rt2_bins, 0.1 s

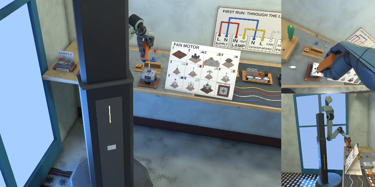R 249 -308 250, 1 0 -100, 64 -77 1, 35, tips 12 27 148, 31 79 150, 9 83 150, -14 52 67. Base. Camera -1432 219 1183, 78 -24 -58, -28 -96 1

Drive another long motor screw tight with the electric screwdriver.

0 128 128 128 128 128 128 209 128 128 128 128 128 128 128 128 128 128 128 128 128 128 128
